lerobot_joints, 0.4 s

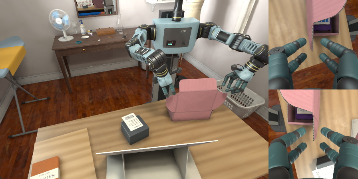R joints 85 24 -66 48 96 -101 25, 595 -159 1015, -12 39 -91, 99 5 -11, 28, tips 19 -22 131, 19 23 131, -19 22 131, -19 -22 131. L joints 86 26 -68 50 98 -100 25, 593 164 1015, -12 -39 -91, -99 5 11, 27, tips 19 22 131, 19 -21 131, -19 -22 131, -19 22 131. Torso joints 678. Base. Camera 1245 -376 1520, -80 4 -60, 6 100 -2
{"right_j1.pos": 85.3, "right_j2.pos": 24.4, "right_j3.pos": -65.8, "right_j4.pos": 48.4, "right_j5.pos": 96.0, "right_j6.pos": -100.9, "right_j7.pos": 24.6, "right_grip.pos": 25, "right_thumb_x.pos": 18.8, "right_thumb_y.pos": -21.7, "right_thumb_z.pos": 130.8, "right_index_x.pos": 18.6, "right_index_y.pos": 22.6, "right_index_z.pos": 130.8, "right_middle_x.pos": -18.6, "right_middle_y.pos": 22.0, "right_middle_z.pos": 131.0, "right_ring_x.pos": -18.6, "right_ring_y.pos": -22.5, "right_ring_z.pos": 130.7, "left_j1.pos": 86.2, "left_j2.pos": 25.8, "left_j3.pos": -68.1, "left_j4.pos": 49.6, "left_j5.pos": 98.1, "left_j6.pos": -100.1, "left_j7.pos": 24.8, "left_grip.pos": 24, "left_thumb_x.pos": 18.7, "left_thumb_y.pos": 21.9, "left_thumb_z.pos": 131.1, "left_index_x.pos": 18.6, "left_index_y.pos": -21.3, "left_index_z.pos": 130.6, "left_middle_x.pos": -18.6, "left_middle_y.pos": -22.0, "left_middle_z.pos": 130.8, "left_ring_x.pos": -18.6, "left_ring_y.pos": 21.9, "left_ring_z.pos": 130.8, "t1.pos": 677.6, "forward.pos": 0.0, "left.pos": 0.0, "turn_left.pos": 0.0}

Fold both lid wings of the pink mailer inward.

{"right_j1.pos": 86.4, "right_j2.pos": 22.7, "right_j3.pos": -67.1, "right_j4.pos": 46.8, "right_j5.pos": 94.3, "right_j6.pos": -101.7, "right_j7.pos": 25.9, "right_grip.pos": 25, "right_thumb_x.pos": 18.8, "right_thumb_y.pos": -21.7, "right_thumb_z.pos": 130.8, "right_index_x.pos": 18.6, "right_index_y.pos": 22.2, "right_index_z.pos": 130.0, "right_middle_x.pos": -18.6, "right_middle_y.pos": 22.8, "right_middle_z.pos": 131.1, "right_ring_x.pos": -18.6, "right_ring_y.pos": -22.8, "right_ring_z.pos": 130.8, "left_j1.pos": 87.3, "left_j2.pos": 23.9, "left_j3.pos": -69.4, "left_j4.pos": 47.5, "left_j5.pos": 96.6, "left_j6.pos": -101.2, "left_j7.pos": 26.0, "left_grip.pos": 24, "left_thumb_x.pos": 18.7, "left_thumb_y.pos": 22.1, "left_thumb_z.pos": 131.1, "left_index_x.pos": 18.6, "left_index_y.pos": -21.6, "left_index_z.pos": 130.7, "left_middle_x.pos": -18.6, "left_middle_y.pos": -22.3, "left_middle_z.pos": 130.9, "left_ring_x.pos": -18.6, "left_ring_y.pos": 22.3, "left_ring_z.pos": 130.7, "t1.pos": 677.5, "forward.pos": 0.0, "left.pos": 0.0, "turn_left.pos": 0.0}
